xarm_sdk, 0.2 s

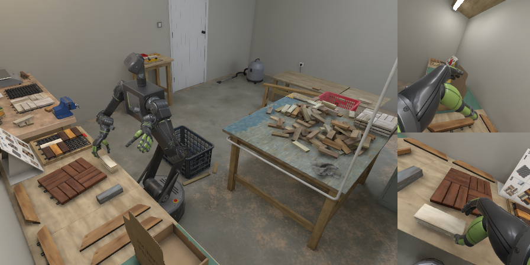R 383 14 86, 0 30 -95, 100 1 0, 60, tips 15 9 124, 24 84 126, 6 84 125, -10 41 66, -21 39 59. L 391 501 413, 92 20 -35, 8 -94 -34, 96, tips 15 12 123, 21 -106 124, 4 -106 125, -13 -107 122, -28 -104 102. Base. Camera 846 1437 1126, -58 -61 -54, -73 68 1
right.set_servo_cartesian([382.9, 13.7, 86.4, 180.0, -17.6, 90.7])
right.set_gripper_position(531)
right.move_thumb(15.4, 9.2, 124.1)
right.move_index(23.7, 84.3, 125.5)
right.move_middle(6.4, 84.1, 125.4)
right.move_ring(-9.7, 40.7, 65.5)
right.move_little(-21.0, 39.3, 59.4)
left.set_servo_cartesian([391.3, 501.5, 413.0, -135.1, -60.9, -36.2])
left.set_gripper_position(850)
left.move_thumb(15.1, 12.0, 123.1)
left.move_index(21.1, -105.7, 124.2)
left.move_middle(4.0, -106.3, 125.3)
left.move_ring(-12.5, -106.9, 121.6)
left.move_little(-28.2, -104.4, 102.2)
base.move(0.0, 0.0, 0.0)

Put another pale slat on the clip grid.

right.set_servo_cartesian([380.9, 33.5, 78.4, 180.0, -17.5, 90.7])
right.set_gripper_position(522)
right.move_thumb(15.4, 10.2, 124.1)
right.move_index(23.7, 83.9, 125.5)
right.move_middle(6.4, 83.1, 125.4)
right.move_ring(-9.8, 40.7, 64.8)
right.move_little(-21.6, 39.3, 59.5)
left.set_servo_cartesian([391.3, 501.3, 413.1, -135.2, -60.9, -36.2])
left.move_thumb(15.0, 11.9, 123.1)
left.move_index(21.1, -105.6, 124.2)
left.move_middle(4.0, -106.2, 125.3)
base.move(0.0, 0.1, 0.0)
